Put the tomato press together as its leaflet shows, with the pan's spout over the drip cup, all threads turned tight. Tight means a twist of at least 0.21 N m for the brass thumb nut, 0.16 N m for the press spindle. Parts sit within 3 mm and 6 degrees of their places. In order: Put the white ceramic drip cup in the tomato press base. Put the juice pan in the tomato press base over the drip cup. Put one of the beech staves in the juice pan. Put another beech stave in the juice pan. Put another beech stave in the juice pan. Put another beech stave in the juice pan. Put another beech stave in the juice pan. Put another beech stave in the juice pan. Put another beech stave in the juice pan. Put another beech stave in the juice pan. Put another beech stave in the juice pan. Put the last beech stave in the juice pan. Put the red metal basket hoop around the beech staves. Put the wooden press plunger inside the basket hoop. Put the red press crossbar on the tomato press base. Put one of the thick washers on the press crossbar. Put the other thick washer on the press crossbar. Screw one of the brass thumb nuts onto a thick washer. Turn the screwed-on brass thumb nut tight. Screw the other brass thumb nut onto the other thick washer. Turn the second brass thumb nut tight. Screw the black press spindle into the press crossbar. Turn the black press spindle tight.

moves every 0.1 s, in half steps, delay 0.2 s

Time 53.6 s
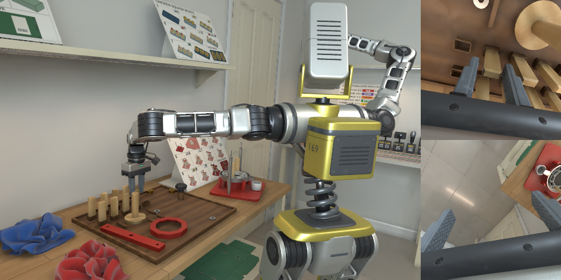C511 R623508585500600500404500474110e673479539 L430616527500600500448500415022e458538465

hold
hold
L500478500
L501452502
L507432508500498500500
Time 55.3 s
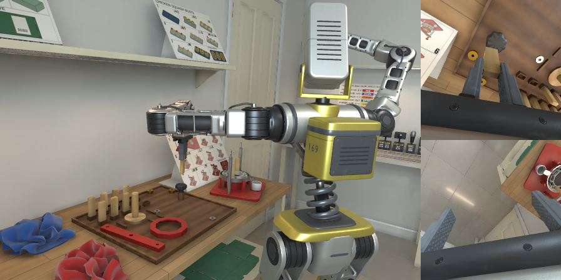C511 R623508585500600500403500474110e673479539 L477589566500600499474499403022e460539496

L601510586500482500500
L600508585502482499500
L597508584502482499500
L591510578502484499500
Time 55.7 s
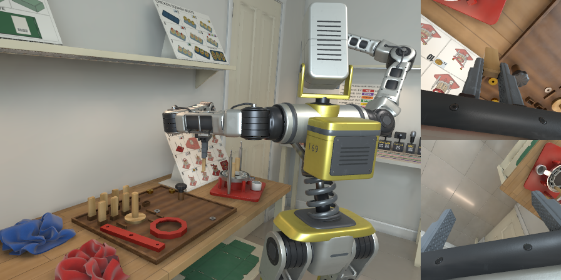C511 R623508585500600500403500474110e673479539 L499591585501600499489499401022e472541519

L579514569501486502500
L554518547501490502500
L530520526502494499500
L512514512
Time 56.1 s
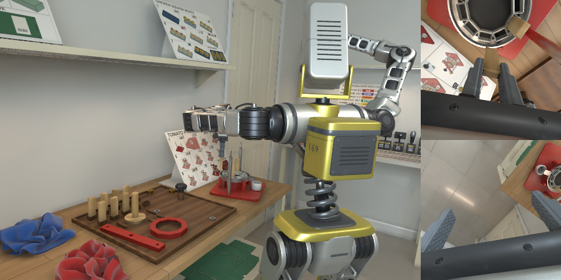C511 R623508585500600500403500474110e673479539 L517594599500600499499499400022e487542534

hold
hold
hold
L500510500500496500500
L500520500500494500500
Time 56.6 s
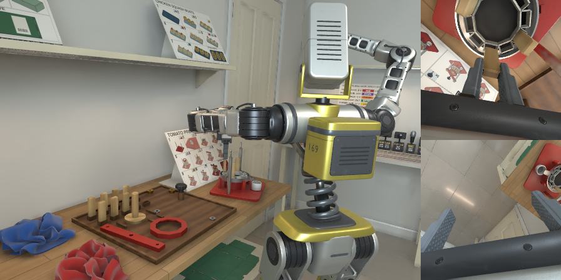C511 R623508585500600500404500474110e673479539 L518595601501600500501500400022e488543535

L500524500
L502524499
L502522499
L500518500
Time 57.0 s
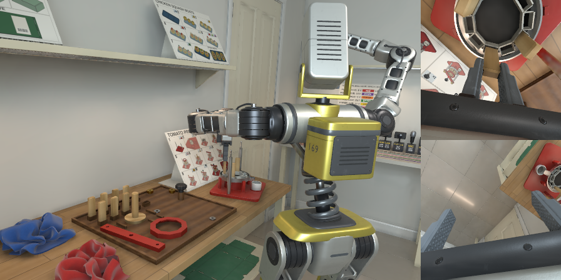C511 R623508585500600500403500474110e673479539 L518599601501600500503500400022e489545535

L500510500
L500504500
hold
hold
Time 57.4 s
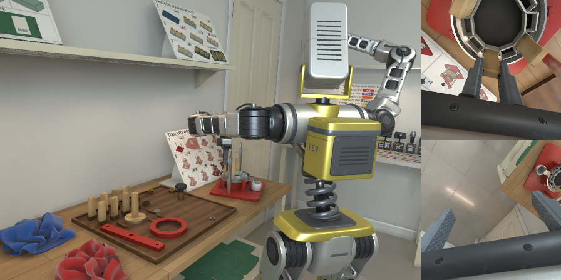C511 R623508585500600500403500474110e673479539 L518602601501600500503500400022e489546535

L500502500500500500510
L500502500500500500509
hold
hold
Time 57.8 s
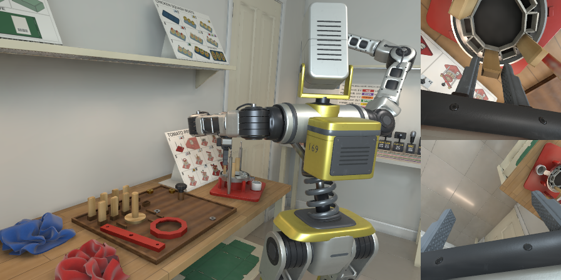C511 R623508585500600500403500474110e673479539 L519603601501600500503500400031e489547535

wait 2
L500490500
L500470500
L496448498
L488434491
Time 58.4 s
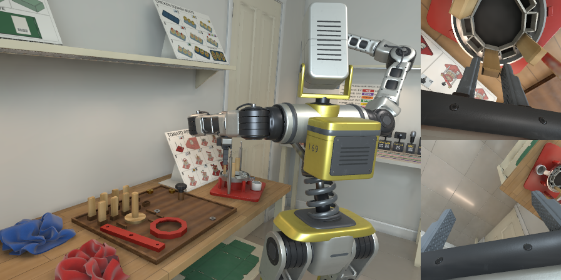C511 R623508585500600500403500474110e673479539 L518598601501600500503500400031e488545535

L466440478500500500505
L440460462
L419484446500498500500
L406506437500494500500
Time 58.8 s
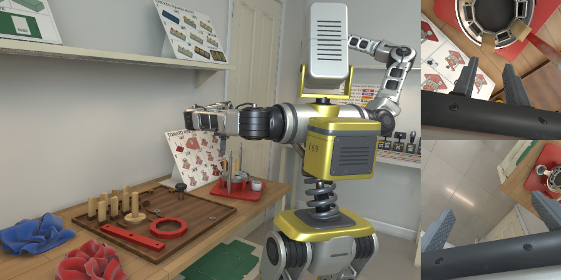C511 R623508585500600500403500474110e673479539 L511588596500600500503500400036e482540530

L400518434498488501500
L399518433498480501500
L399518433499474498500
L399518433499470498500e460498419
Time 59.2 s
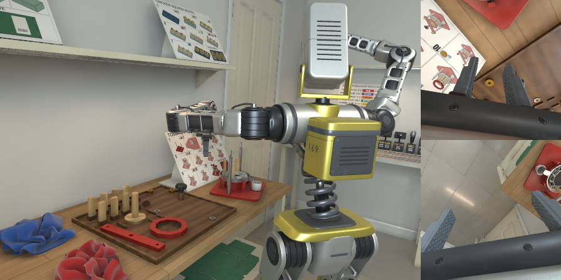C511 R623508585500600500404500474110e673479539 L489590582500600500512500401036e468541513

L399520433498468501500e468494419
L399518433498466501500e474492422
L399518433500466500500
L397518434500464500500
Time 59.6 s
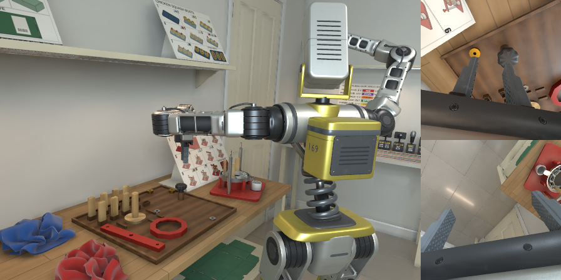C511 R623508585500600500403500474110e673479540 L464595565500600500539500408036e460540495

L397518434500464500500
L399518433498464501500
L399518433498464501500
L399518433501464502500
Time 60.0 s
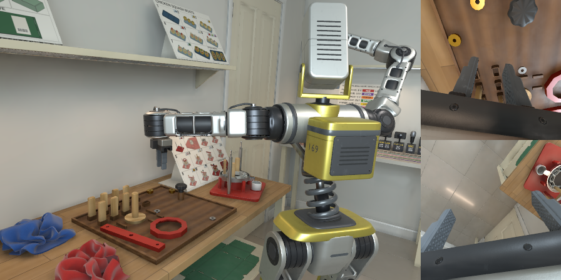C511 R623508585500600500403500474110e673479539 L441599551501600499563499422036e457540482

L405520438501466502500
L418520445498470501500
L438520458498478501500
L461522474501486502500
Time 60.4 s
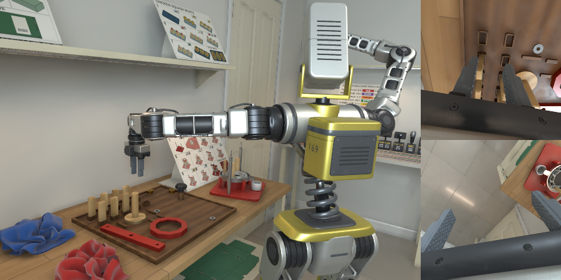C511 R623508585500600500403500474110e673479539 L421603538501600499580499440036e457540476

L481518488501492502500
hold
hold
hold
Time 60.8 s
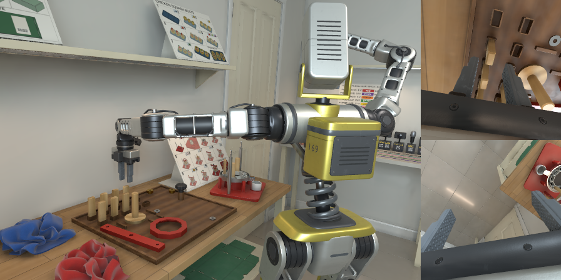C511 R623508585500600500403500474110e673479539 L417606535500600500583500444036e457541476

hold
L498514501500500500488
L499528503
L501534502
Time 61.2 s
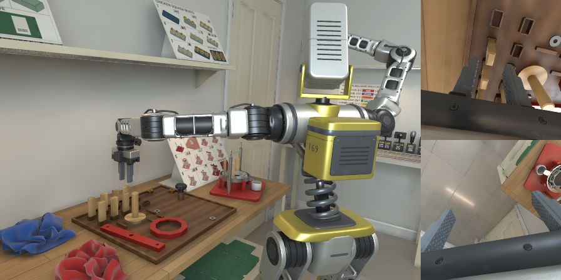C511 R623508585500600500403500474110e673479539 L417608536500600500583500444024e457541477

L500534500
L500530500
L500522500
L500512500
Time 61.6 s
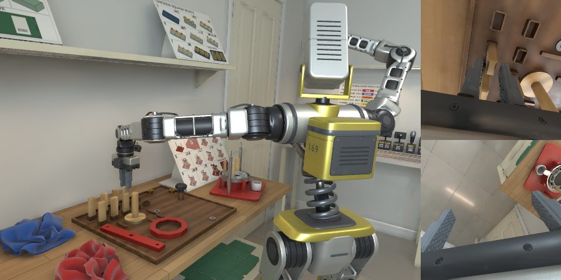C511 R623508585500600500404500474110e673479539 L417615536500600500583500444024e457543478

L500506500
hold
hold
L500500500500500500476
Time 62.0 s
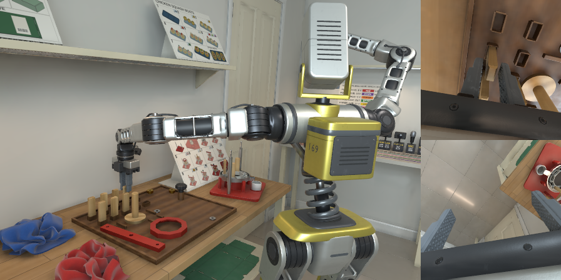C511 R623508585500600500403500474110e673479539 L417616536500600500583500444024e458544479

hold
hold
hold
hold
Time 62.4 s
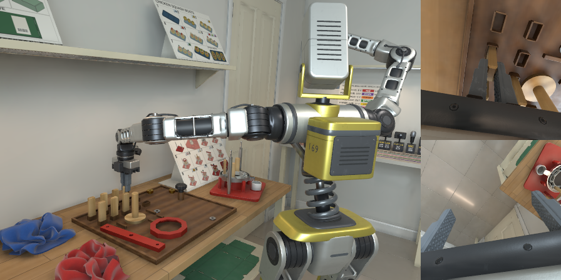C511 R623508585500600500403500474110e673479539 L417616536500600500583500444011e458544479

hold
L500480500
L500456500
L504436502
L510424505
L521420511
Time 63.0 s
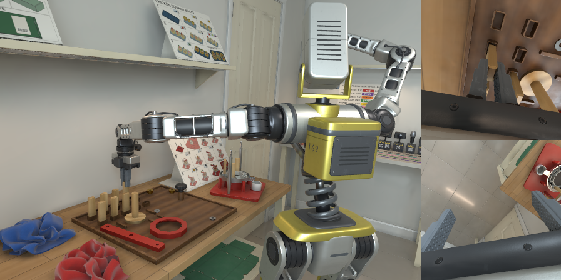C511 R623508585500600500403500474110e673479539 L418608536500600500583500444011e457541477

L536424518
L556432527
L569436533499502498500
L586444542
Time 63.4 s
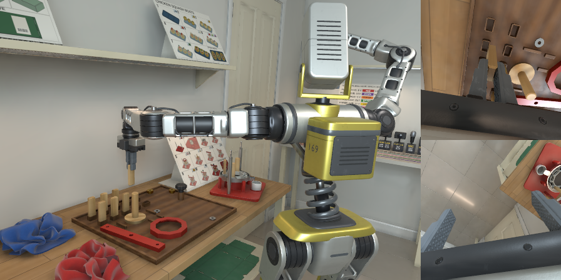C511 R623508585500600500403500474110e673479539 L426591540500600500583500444011e457538475

L602452549e499490522
L606460553e499490533
L608466552e501494541
L609470553e504496549
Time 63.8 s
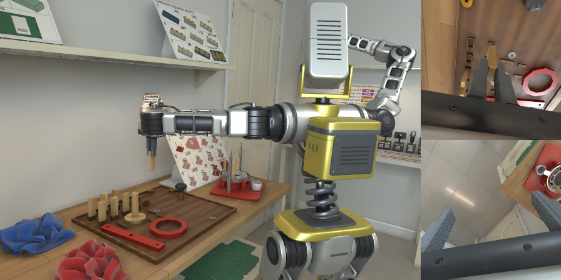C511 R623508585500600500403500474110e673478540 L447580550500600500582500443011e457536479

L609472553
L611476552500502500500
L612480554
L612482554
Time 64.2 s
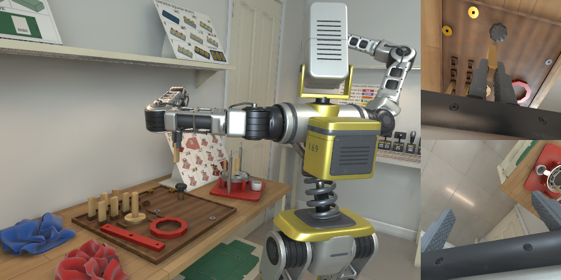C511 R623508585500600500404500474110e673478539 L471574561500600500582500443011e459535492

L612486554
L612490554
L612494554e544482581
L612498554e548474576
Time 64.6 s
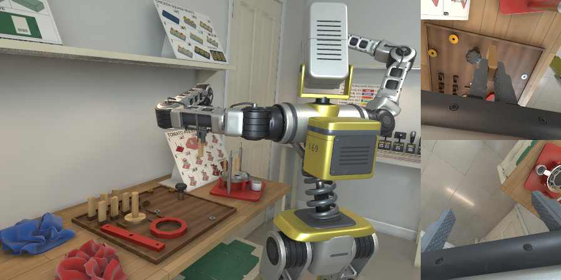C511 R623508585500600500403500474110e673478539 L496570573500600500582500443011e466535510

L612500554e559478579
L611510552
L606524553502502499500
L596550547
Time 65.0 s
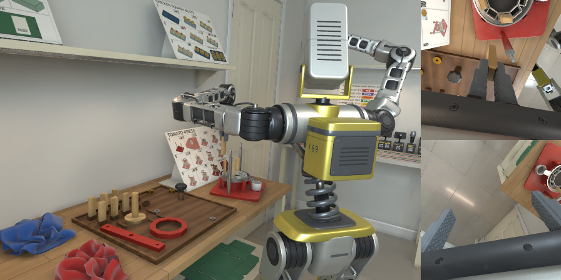C511 R623508585500600500403500474110e672479539 L521571584500600499582500443011e479530528

L582572539
L556584527
L533584515
L513566506
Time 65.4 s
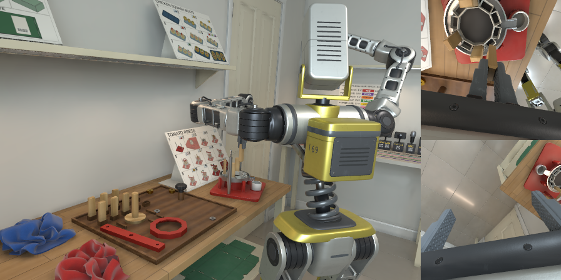C511 R623508585500600500403500474110e672479539 L540587593500600500581500442011e492536538

L504542502
L498520501
hold
L499500498
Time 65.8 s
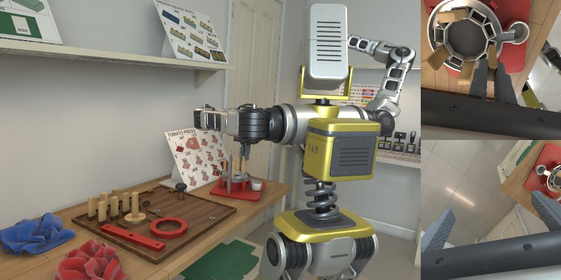C511 R623508585500600500404500474110e672479539 L541595593500600500581500442011e493541539

hold
L500502500
L501510502
L501520502498500501500
L500524500
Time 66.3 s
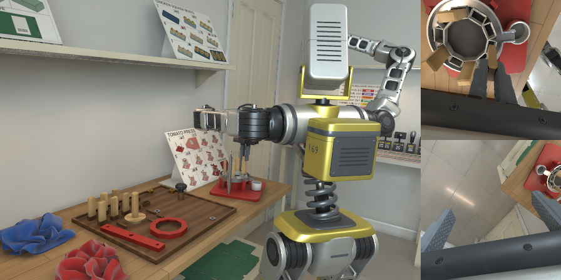C511 R623508585500600500403500474110e672479539 L541596593500600500581500442011e493542539

L500524500
L500522500
L500522500
L500512500
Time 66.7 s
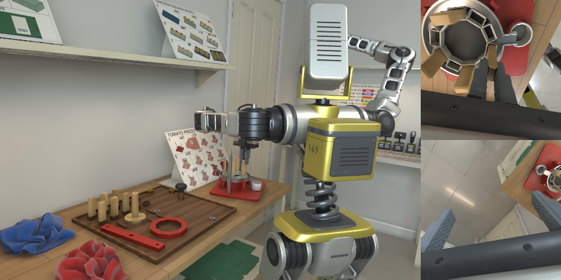C511 R623508585500600500403500474110e672479539 L541601593500600500581500442011e494544539

hold
hold
L500502500500500500510
L500502500500500500509
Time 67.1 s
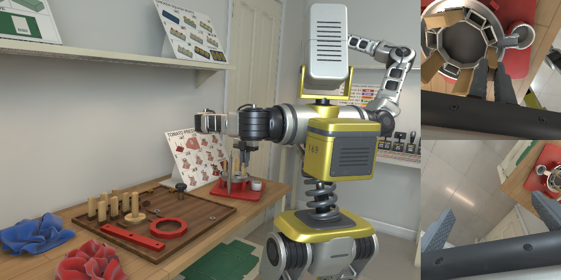C511 R623508585500600500403500474110e672479539 L541603593500600500581500442011e494545539

hold
hold
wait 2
L500488500
L500468500
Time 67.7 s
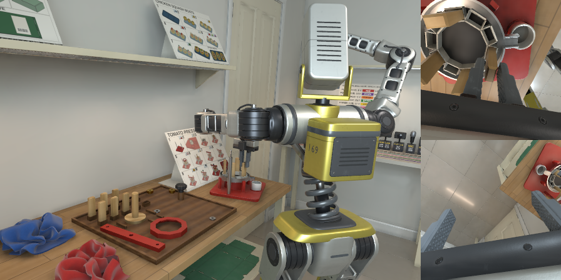C511 R623508585500600500403500474110e672479539 L541603593500600500581500442020e494545539

L496446498
L489430493
L474424483500500500516
L456426470
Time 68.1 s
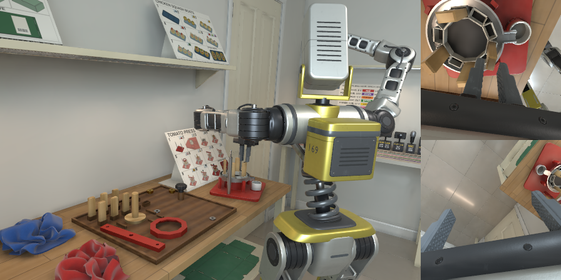C511 R623508585500600500403500474110e672479539 L539590592500600500581500442021e493540538

L438432458
L420438448
L407450439
L401468433
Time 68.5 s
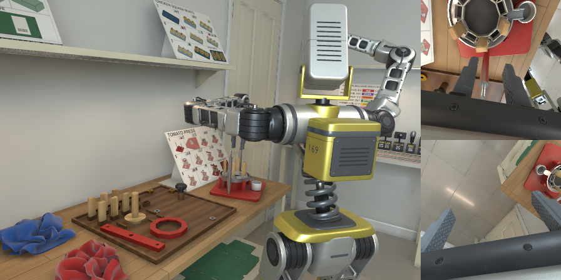C511 R623508585500600500404500474110e672479539 L524575583500600500581500442036e481533530

L398486431
L395502430497498499500
L395516430
L398524431
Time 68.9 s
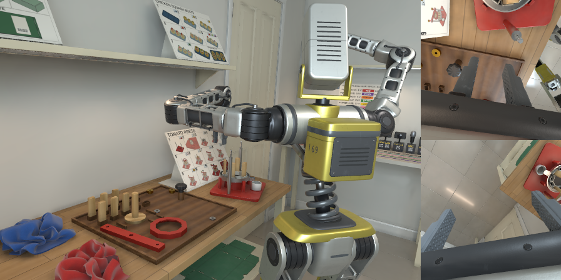C511 R623508585500600500403500474110e672479539 L504573570500600500582500442036e466533510

L399530433500500500500e466506397
L400536434e476502398
L401540433
L401542433
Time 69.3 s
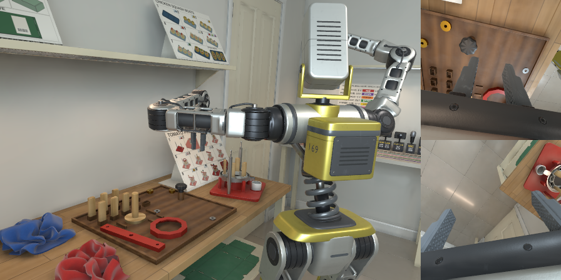C511 R623508585500600500404500474110e673478539 L481579555500600500582500443036e458535487

L400540434
L400540434500498500500
L402540435
L402540435
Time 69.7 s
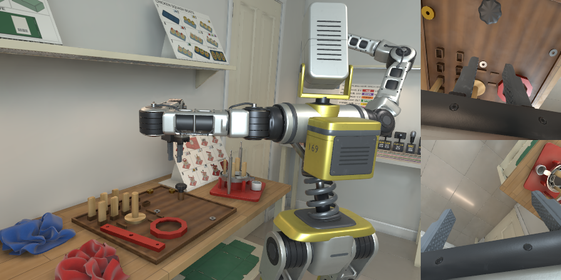C511 R623508585500600500403500474110e673479539 L459588540501600500582499443036e457536468

L401540433
L401538433
L407538439499498503500
L419538446
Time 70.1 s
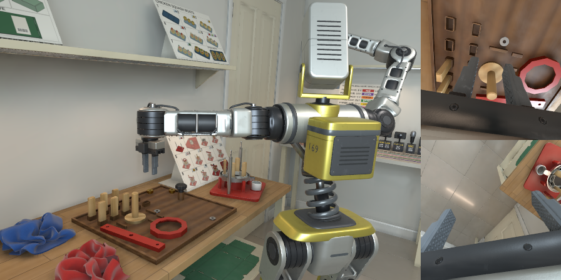C511 R623508585500600500403500474110e673479539 L437597526501600500582499443036e459535458

L438534458
L461530474
L482522490
L495510496
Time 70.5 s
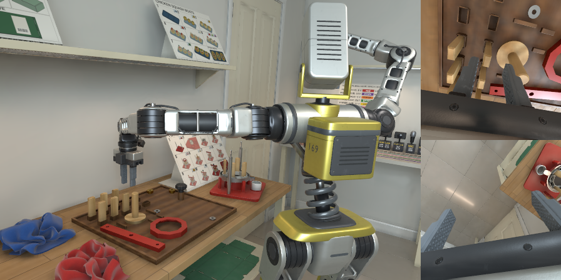C511 R623508585500600500403500474110e673479539 L423605517500600499583500444036e459535457

hold
hold
hold
L499512503500500500488
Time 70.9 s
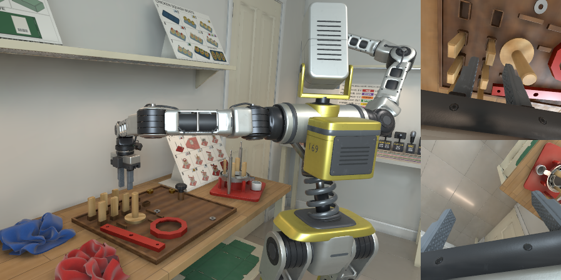C511 R623508585500600500403500474110e673479539 L422606516500600499583500444036e459535457

L499526503
L499534503
L500534500
L500530500
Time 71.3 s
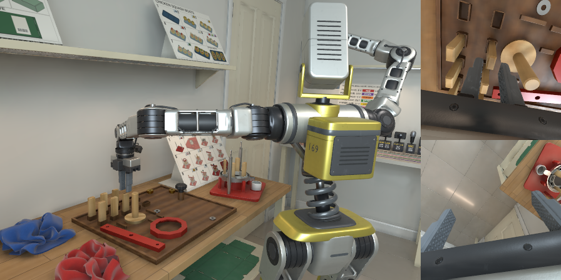C511 R623508585500600500403500474110e673479539 L422611517500600499583500444024e459535458

L500522500
L500512500
L500506500
hold
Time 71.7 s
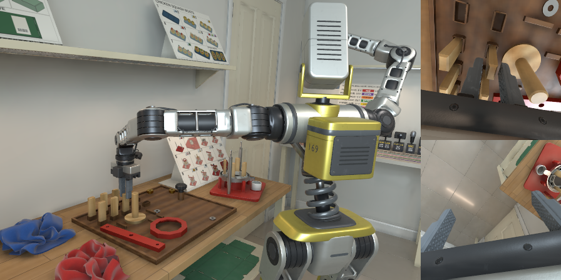C511 R623508585500600500404500474110e673479539 L422616517500600499583500444024e459536460

hold
L501500502502500499476
hold
hold
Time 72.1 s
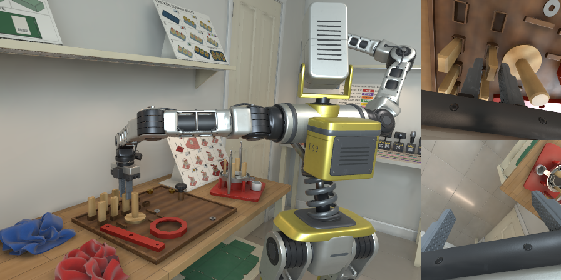C511 R623508585500600500403500474110e673479539 L422616517500600500583500444011e459536460

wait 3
L500478500
L500454500
L504432502
L511420510
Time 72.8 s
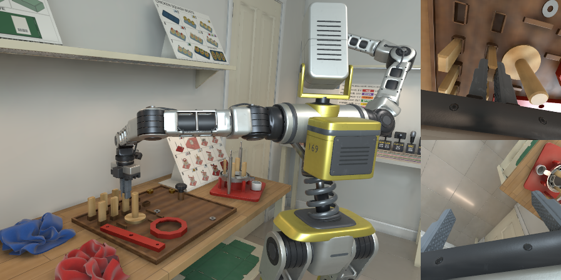C511 R623508585500600500403500474110e673479539 L422613517500600500583500444011e459535458

L523422523
L538430536
L555440553
L572450569
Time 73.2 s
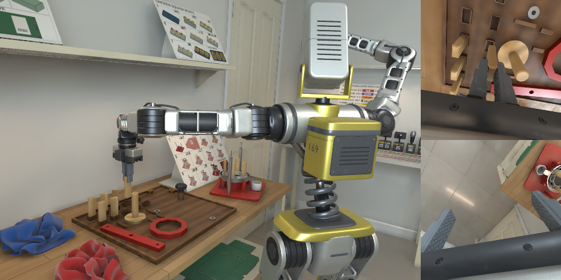C511 R623508585500600500403500474110e673479539 L428594521500600500583500444011e459534457

L583466580
L589478586500502500500e489506563
Re503498501 L593484589e492502572
L594486590e494502583
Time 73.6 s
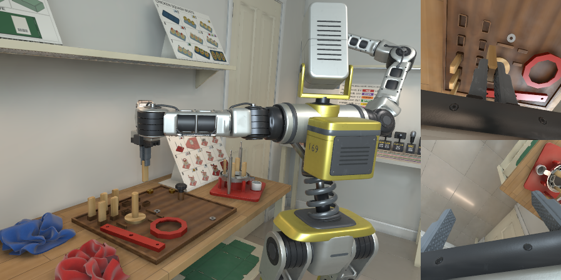C511 R623508585500600500404500474110e673478539 L443587536500600500583500444011e457536467

L594488590e502506588
L593488589e507502594
L592488587e515500598
L593488589500502500500e523498600
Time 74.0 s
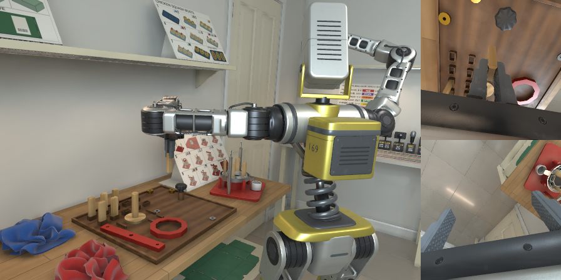C511 R623508585500600500403500474110e673479540 L464583555500600500582500443011e458536487

L593488589
L593488589
L593488589
L593486589502502499500
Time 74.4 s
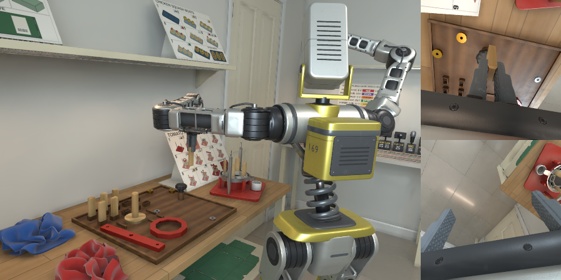C511 R623508585500600500403500474110e673479540 L485581575500600499582500443011e465536509

L593486589
L593488589
L586492581
L572496569
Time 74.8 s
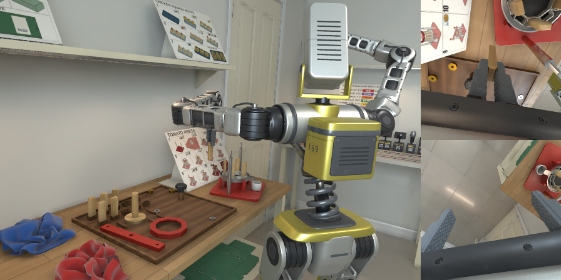C511 R623508585500600500403500474110e673479540 L508578596500600499582499442011e482534531

L549506550
L527514530
L512512512
L502504503
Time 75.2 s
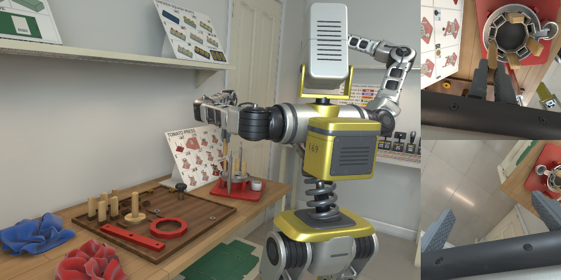C511 R623508585500600500404500474110e673479540 L520578608500600500581500442011e496533541

hold
hold
L500518500
L500536500
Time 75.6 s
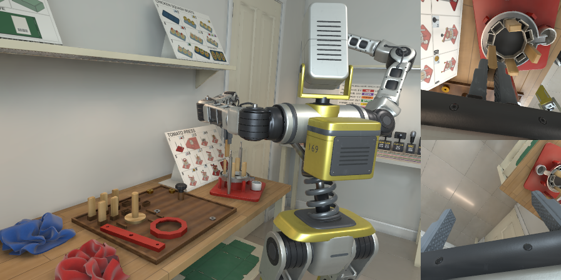C511 R623508585500600500404500474110e673479540 L521579608500600500581500442011e496533541

L499548498
L500550500
L500552500
L500550500
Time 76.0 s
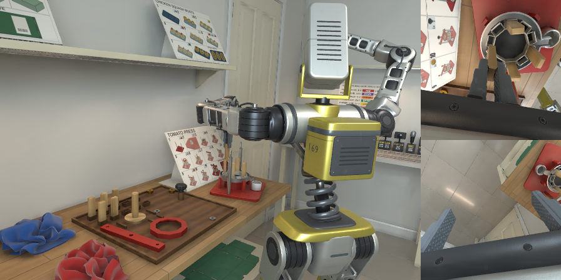C511 R623508585500600500403500474110e673479540 L521587608500600500581500442011e496538540

L500542500
L500532500
L500524500
L500522500
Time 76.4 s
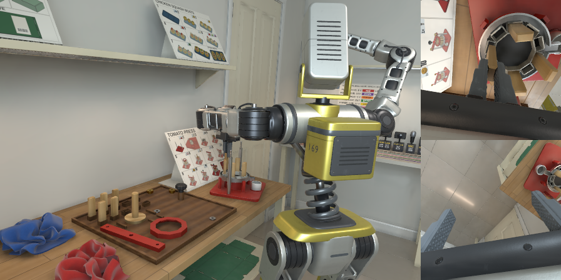C511 R623508585500600500403500474110e673479540 L521598608500600500581500442011e496542540

L500522500
L500520500
L500510500
hold
